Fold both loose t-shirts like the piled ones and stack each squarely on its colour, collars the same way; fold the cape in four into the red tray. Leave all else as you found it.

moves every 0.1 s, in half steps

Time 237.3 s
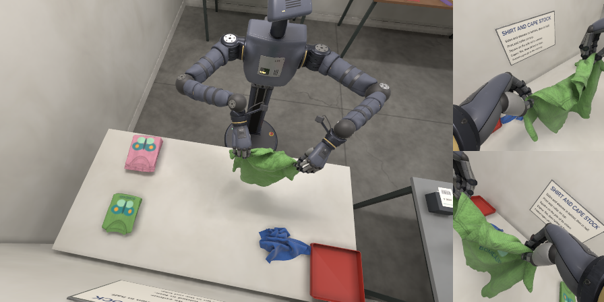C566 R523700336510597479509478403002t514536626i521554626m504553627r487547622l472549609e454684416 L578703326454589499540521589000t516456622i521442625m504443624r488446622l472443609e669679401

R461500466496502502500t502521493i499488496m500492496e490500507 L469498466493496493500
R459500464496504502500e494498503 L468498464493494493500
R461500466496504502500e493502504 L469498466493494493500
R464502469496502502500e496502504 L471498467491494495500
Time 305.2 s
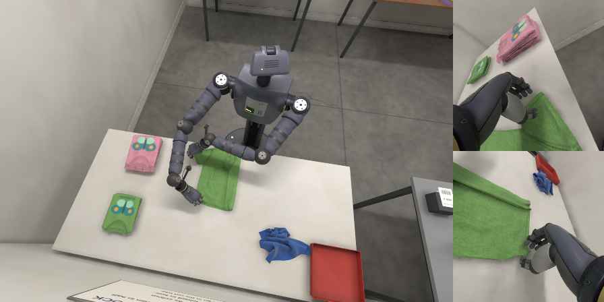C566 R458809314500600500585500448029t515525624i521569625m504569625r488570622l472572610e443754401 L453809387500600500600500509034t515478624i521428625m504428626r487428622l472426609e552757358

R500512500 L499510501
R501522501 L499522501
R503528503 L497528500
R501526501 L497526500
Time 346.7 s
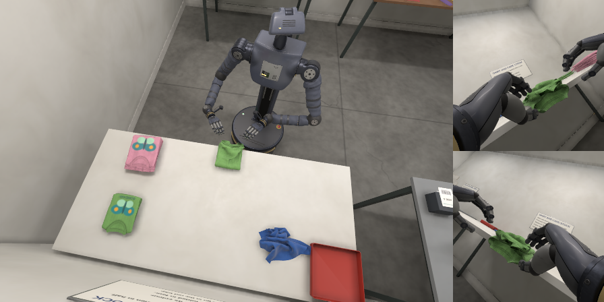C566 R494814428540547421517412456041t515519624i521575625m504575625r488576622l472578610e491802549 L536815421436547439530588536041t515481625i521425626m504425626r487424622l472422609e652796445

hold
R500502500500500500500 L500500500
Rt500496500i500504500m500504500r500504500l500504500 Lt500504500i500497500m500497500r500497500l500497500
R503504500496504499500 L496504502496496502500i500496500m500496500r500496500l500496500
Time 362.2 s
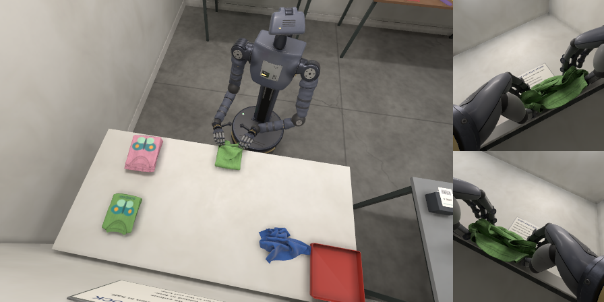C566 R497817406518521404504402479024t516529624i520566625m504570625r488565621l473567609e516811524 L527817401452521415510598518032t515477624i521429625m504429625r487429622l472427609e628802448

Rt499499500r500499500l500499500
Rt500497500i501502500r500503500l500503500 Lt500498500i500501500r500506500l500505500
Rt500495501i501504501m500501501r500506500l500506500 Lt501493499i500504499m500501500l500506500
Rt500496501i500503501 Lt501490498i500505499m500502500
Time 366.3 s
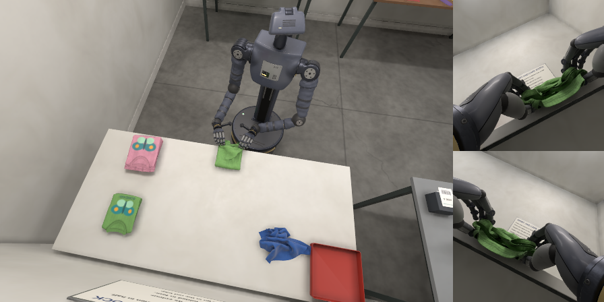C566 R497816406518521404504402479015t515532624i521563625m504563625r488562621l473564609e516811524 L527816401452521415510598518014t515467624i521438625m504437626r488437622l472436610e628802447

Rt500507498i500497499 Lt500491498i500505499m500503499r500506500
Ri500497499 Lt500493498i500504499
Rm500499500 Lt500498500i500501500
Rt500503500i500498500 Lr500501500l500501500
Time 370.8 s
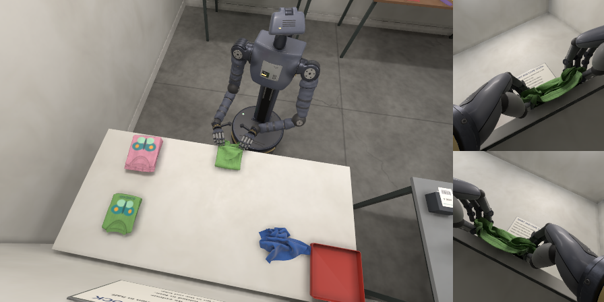C566 R496816405518523404503403477004t516539623i521559625m504559625r488554621l472555609e515811525 L527816400452523415511597520004t516461623i520441625m504441625r488445622l472444610e629802447

R500468497518500498500 L500468497518500498500
R500468494517500497500 L500468494518500498500
R497468492517500497500e454492523 L498468493518500498500e512494490
R498468490518500498500e440488520 L498468490517500497500
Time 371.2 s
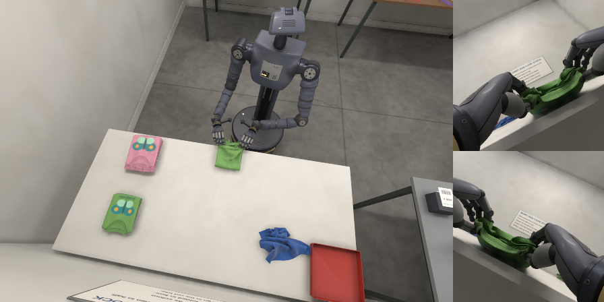C566 R496809404519535408501407464004t516539623i521558625m504559625r488554621l472555609e508810530 L527809399453535419512593534004t516461623i520441625m504442625r488445622l472444610e632801446

R498466490518500498500e431482515 L497466489518500495500
R498464487517500497500e420474509 L498464487520500497500
R498462484520500497500e397458502 L498462484520500497500
R498460482523500496500e371438491 L498462482520500497500
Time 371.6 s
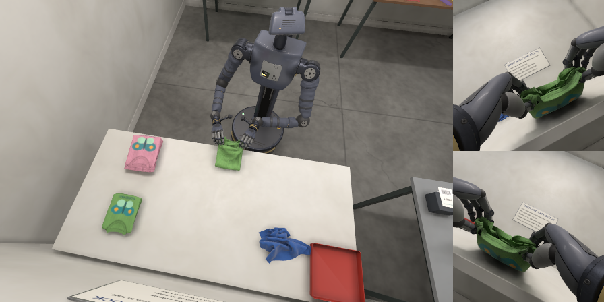C566 R496802401520548414499413451004t516539623i521558625m504559625r488554621l472555609e490804532 L526802396454548425515587547004t516461623i520441625m504442625r488445622l472444610e634800444

R498458479523500496500e356412475 L497460480523500496500
R498456476521500495500e359388458 L495460476523500496500
R495458473524500495500e378374446 L496458472523500496500
R494460472524500495500e402370438 L496458469523500496500
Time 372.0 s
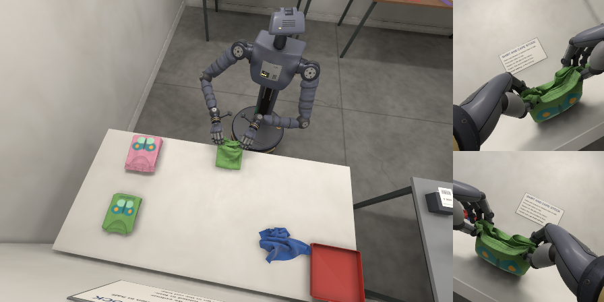C566 R495793396522560423497422438004t515539623i521558625m504559625r488554621l472555609e461782524 L525794391455561435517578560004t516461623i520442625m504442624r488445622l472444610e632797439

R494462472524500498500e425374437 L496458469523498496500
R494464472524500498500e446380438 L495462470523500496500
R496470472521500498500e461378439 L496468472520500497500
R498472473518498498500e474374440 L495472473517500497500
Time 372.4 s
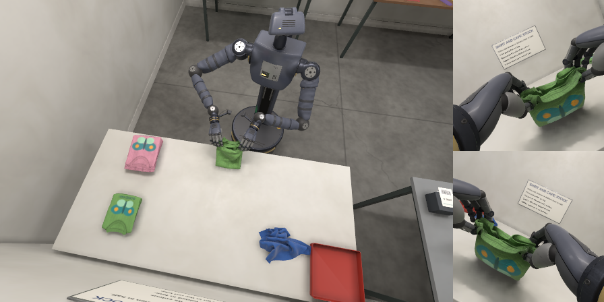C566 R494787390523572434494433426004t515539623i521558625m504559625r488554621l472555609e448756510 L524786385457572445519567572004t516461623i520442625m504442624r488445622l472444610e628792433

R498474473517498497500e487368438 L496476472517500497500
R498476470518500498500e501360435 L495474470518500498500
R493474466520500499500e518358432 L496474466520500497500e490488485
R492472465521500498500e535362434 L496474463521500495500e478472474
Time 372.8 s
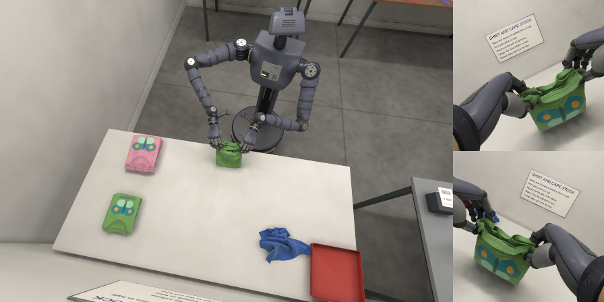C566 R493782384525579444494444418004t515539623i521558625m504559625r488554621l472555609e448728497 L523781379458579456521556580004t516461623i520442625m504442624r488445622l472444610e624788428

R490470463523500496500e549374436 L495470462523498496500e476462467
R490468463524500498500e556390443 L495468465523498496500
R492468468524500498500e557408454 L495470468523500496500
R495468473521502498500 L496468472520500497500
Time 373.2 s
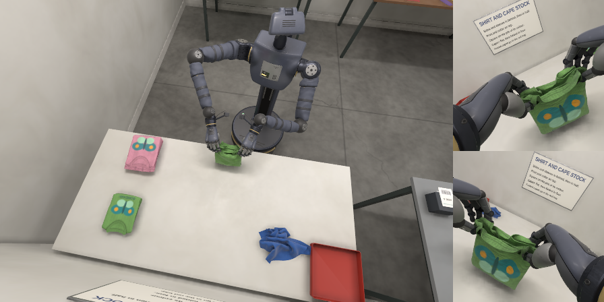C566 R492775377527587458493459409004t515539623i521558625m504559625r488554621l472555609e459705485 L522776372461587470522541589004t516461623i520442625m504442624r488445622l472444610e619780421

R496468477518502498500 L496466477516500498500
R498466479514500497500 L497468480513500498500
R497468480513500498500 L497468480513500498500i500506498
R497468483514500500500 L497468483514500497500
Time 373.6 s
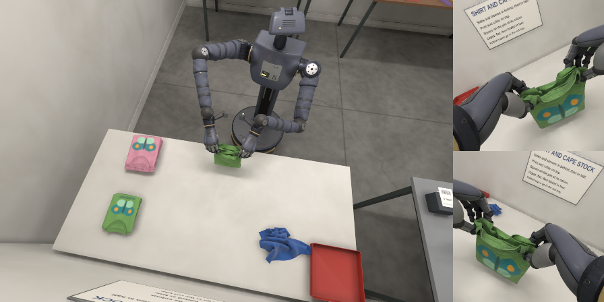C566 R491769373529590468491470405004t515539623i521558625m504559625r488554621l472555609e467696480 L521769367462590480522530593004t516461623i520442625m504442624r488445622l472444610e614773417

R498466484514500500500e522482488 L498466484514500497500
R501466487514500497500 L500466486513500498500
R500466492514500497500 L498464490513500498500
R498464496510500498500e507490498 L498464496510500498500
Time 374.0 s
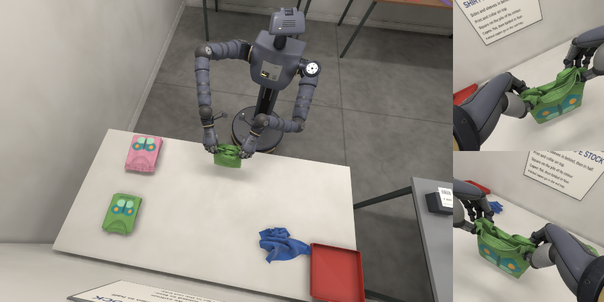C566 R491762370530593478491480402004t515539623i521558625m504559625r488554621l472555609e471693478 L521762365464593489523520595004t516461623i521442625m504442624r488445622l472444610e609766414

R500464500e499492507 L501464501
R500464506503500500500e496492510 L502462504503500500500
R500460506503500500500e495490511 L502462507504500498500e498466484
R500458508503500500500e493490513 L502460510e507456481
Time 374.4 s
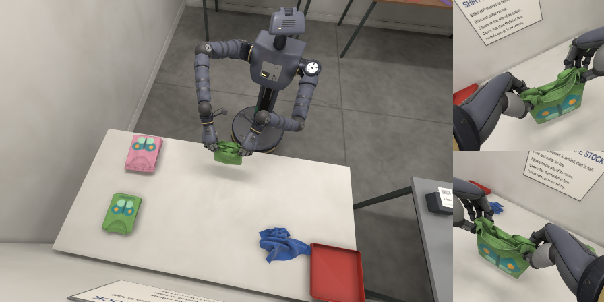C566 R490754371531593481491483402004t515539623i521558625m504559625r488554621l472555609e471691480 L521754366465593493523516596004t516461623i521442625m504442624r488445622l472444610e607760412

R503460511503500500500e493488516 L503460511503500500500e504462484
R505474510r500499500 L503472508
R500490506501500499500
hold
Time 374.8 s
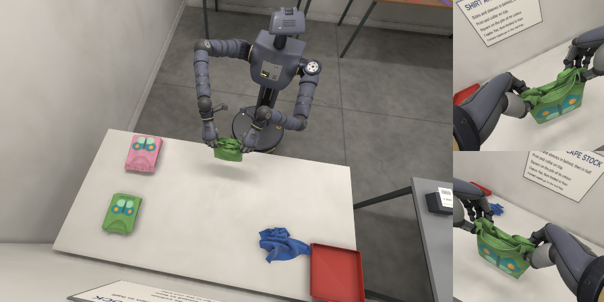C566 R491748373531594483491485402004t515539623i521558625m504559625r488553621l472555609e470689482 L522748367465593494523515596004t516461623i521442625m504442624r488445622l472444610e608755410

L499500499
hold
hold
hold
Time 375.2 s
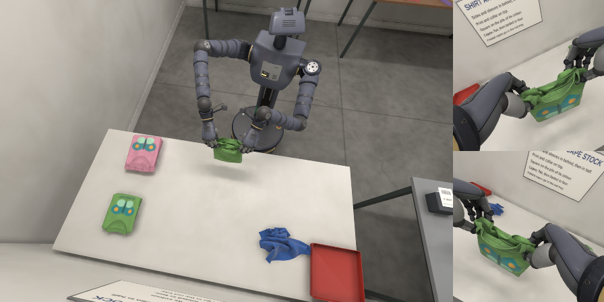C566 R491748372531593483491485402004t515539623i521558625m504558625r488553621l472555609e469689482 L521748367465593494523515596004t515461623i521442625m504442624r488445622l472444610e608755410

hold
hold
hold
hold
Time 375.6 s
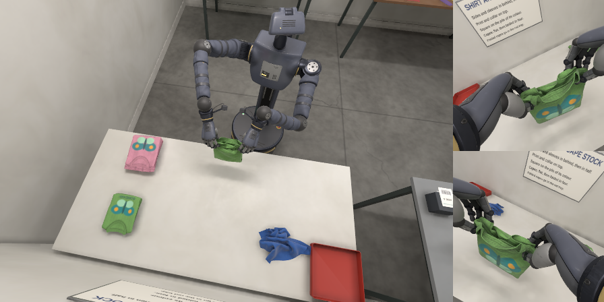C566 R491748372531593483491485402004t515539623i521558625m504559625r488553621l472555609e469689482 L521748367465593494523515596004t515461623i521442625m504442624r488445622l472444610e608755410

hold
hold
hold
hold
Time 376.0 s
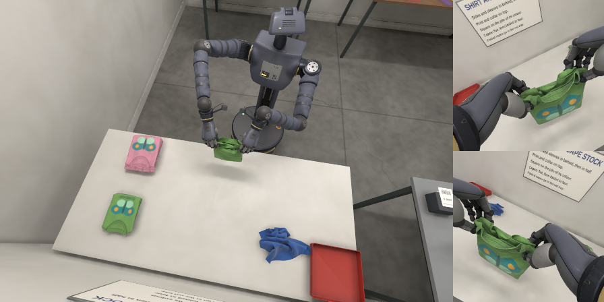C566 R491748372531593483491485402004t515539623i521558625m504559625r488553621l472555609e469689482 L521748367465593494523515596004t515461623i521442625m504442624r488445622l472444610e608755410

hold
hold
hold
hold
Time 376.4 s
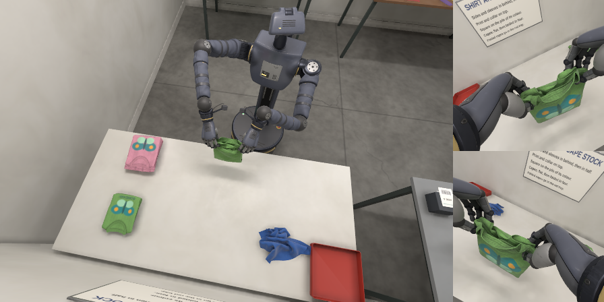C566 R491748372531593483491485402004t515539623i521558625m504558625r488553621l472555609e469689482 L521748367465593494523515596004t515461623i521442625m504442624r488445622l472444610e608755410

Re490512502
Re480526503
R500500500e475536504
Re475538504
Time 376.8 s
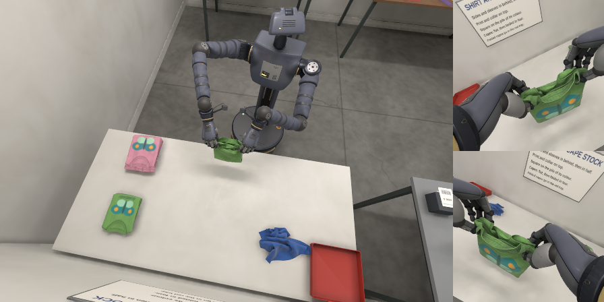C566 R491748372531593483491485402004t515539623i521558625m504558625r488553621l472555609e466694483 L522748367465593494523515596004t515461623i521442625m504442624r488445622l472444610e608755410

Re476540502
Re476544502
Re477548501
Re482550499
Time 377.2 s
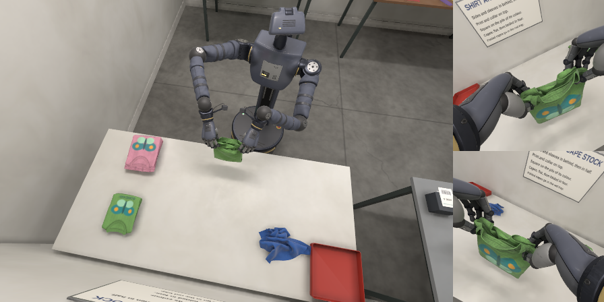C566 R491748372531593483491485402004t515539623i521558625m504558625r488553621l472555609e461703483 L522748367465593494523515596004t515461623i521442625m504442624r488445622l472444610e608755410

Re484550499
Re487552496
Re490554493
Re493556493
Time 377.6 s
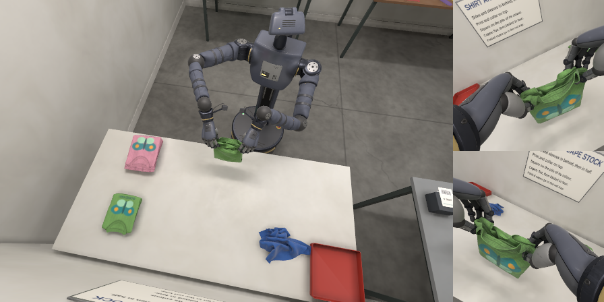C566 R491748372531593483491485402004t515539623i521558625m504558625r488553621l472555609e458715482 L521748367465593494523515596004t515461623i521442625m504442624r488445622l472444610e608755410

Re497554492
Re501554490
Re504554490
hold
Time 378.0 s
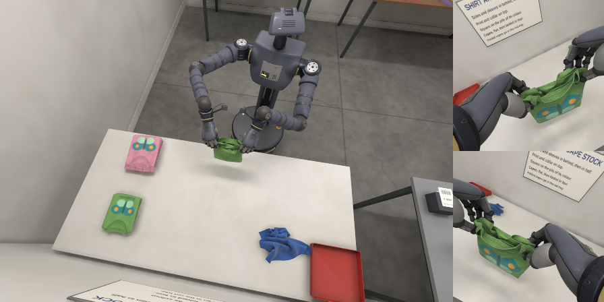C566 R491748372531593483491485402004t515539623i521558625m504558625r488553621l472555609e458726480 L521748367465593494523515596004t515461623i521442625m504442624r488445622l472444610e608755410

hold
hold
hold
hold
hold
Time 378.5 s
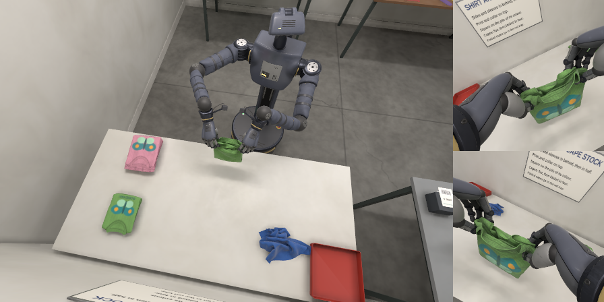C566 R491748372531593483491485402004t515539623i521558625m504558625r488553621l472555609e458727480 L521748367465593494523515596004t515461623i521442625m504442624r488445622l472444610e608755410

R500500503 L502500504
R505500521500502500500 L506500517500502500500e515494495
R511502541500506500500 L511502532500506500500e528492491
R513502551500508500500 L511500541500508500500e527500495
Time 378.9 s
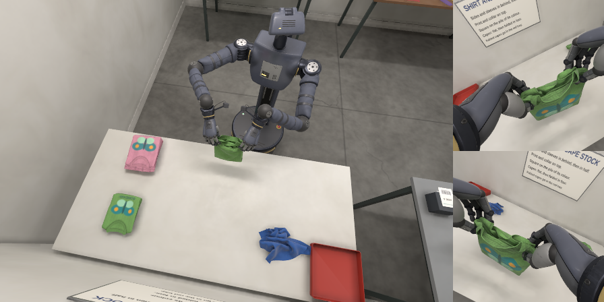C566 R492749378531593482488485402004t515539623i521558625m504558625r488553621l472555609e456727484 L523749372465593495526515595004t516461623i521442625m504442624r488445622l472444610e611755409

R514502552500508500500 L511502544501508499500e517508499
R513502551500506500500 L511502541501508499500
R513504548500506500500 L511504541500508500500
R513502548501508499500 L511502541500508500500
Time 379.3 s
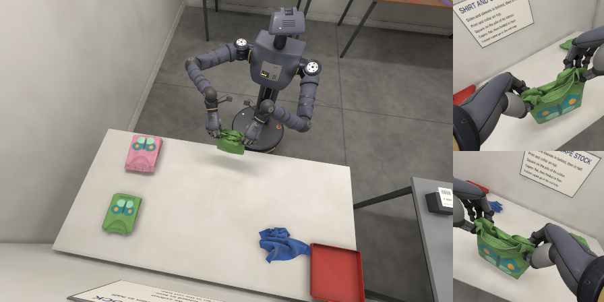C566 R495749388529593479482484403004t515539623i521558625m504559625r488553621l472555609e451727492 L525749381465593497531515594004t516461623i521442625m504442624r488445622l472444610e614757409

R514502549503508500500 L511502541500508500500
R514502549501506501500 L511500541500506500500
R513502548500506500500 L511502541500506500500
R511502549500508500500 L510504539501508499500
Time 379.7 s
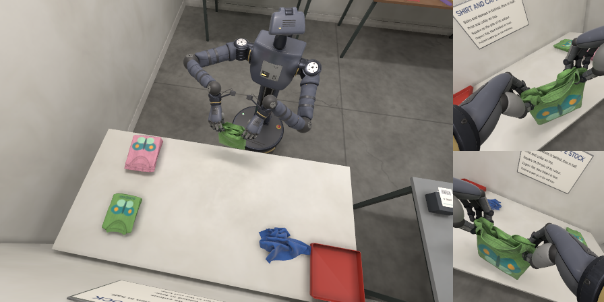C566 R498750399528593478477485404004t515539623i521558625m504559625r488553621l472555609e447727499 L527750390464593498536516592004t516461623i521442625m504442624r488445622l472444610e616760410

R513502551500506500500 L511504541501508499500
R514502549501506499500 L511500541500508500500
R514502549501508499500 L511502541501508501500
R513502548501508501500 L511504541501508501500
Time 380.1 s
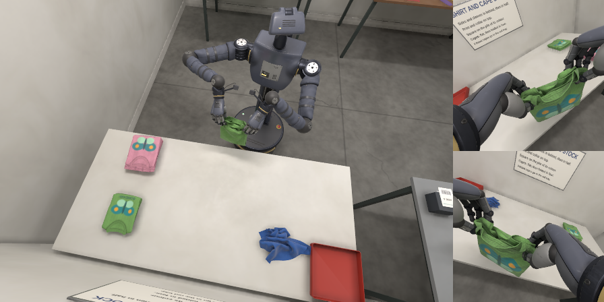C566 R500750410527593477471485405004t515539623i521558625m504559625r488553621l472555609e445728506 L530751399464593501541515590004t516461623i521442625m504442624r488445622l472444610e618762411

R513502545501506501500 L510502537500508500500
R509502528 L506500522
R502500510
L500502500501500499500
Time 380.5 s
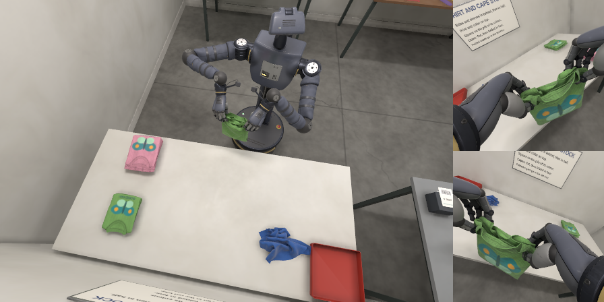C566 R502751415526594476469485406004t515539623i521558625m504559625r488553621l472555609e444728509 L531751403464593501544515589004t516461623i521442625m504442624r488445622l472444610e618763411

hold
hold
R501494501 L501494501e503490497
R501482501e499480501 L501480501e503478497
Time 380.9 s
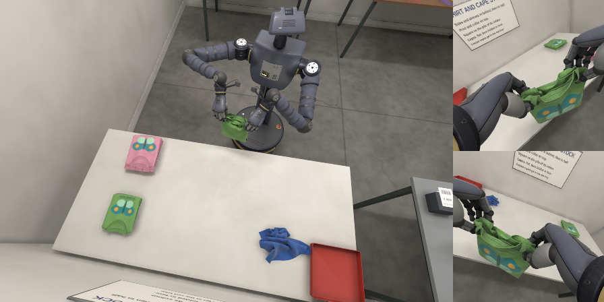C566 R502750415526594477470485406004t515539623i521558625m504559625r488553621l472555609e444727509 L531750403465594502544515589004t516461623i521442625m504442624r488445622l472444610e618763411

R500466500e499464501 L500464500e501464499
R500454500e500454500 L500452500e499454499
R501448501e500454500 L500448500e499452499
R501452501e500456500 L500452500e499454499
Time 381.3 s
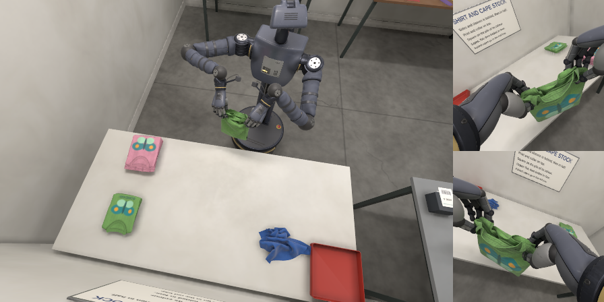C566 R502739415526594477470485406004t515539623i521558625m504559625r488553621l472555609e444718509 L531740403465593502544515589004t516461623i521442625m504442624r488445622l472444610e618753411

R500462500e499460501 L500462500e501460501
R500478500e500470503 L500478500e506474503
R500492500
hold
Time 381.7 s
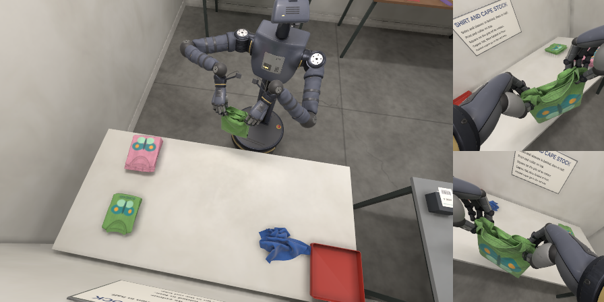C566 R502736415526594477470485406004t515539623i521558625m504559625r488553621l472555609e444712509 L531736403465594502544515589004t516461623i521442625m504442624r488445622l472444610e619747411

hold
hold
L501498501
hold
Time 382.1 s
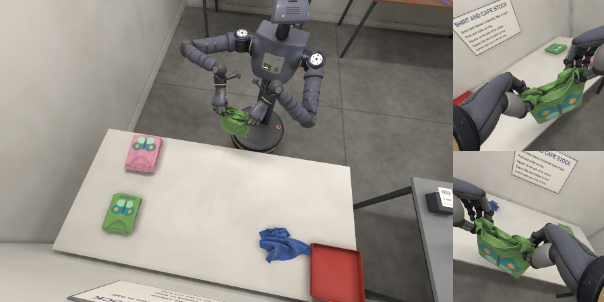C566 R502736415526594477470485406004t515539623i521558625m504559625r488553621l472555609e444712509 L531736403465594502544515589004t516461623i521442625m504442624r488445622l472444610e619748411

hold
hold
hold
B500500499
B502500495
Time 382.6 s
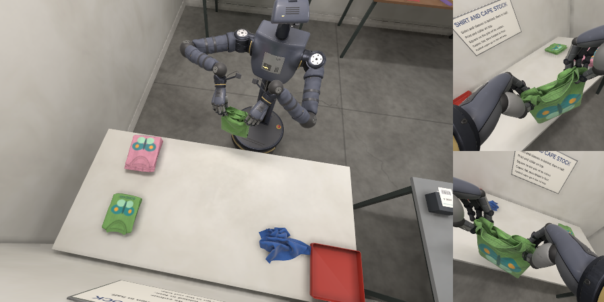C566 R502736415526594477470485406004t515539623i521558625m504559625r488553621l472555609e444712509 L531736403465594502544515589004t516461623i521442625m504442624r488445622l472444610e619748411

B506500486
B511500476
R496502499 L496502499 B515500466
B519499456
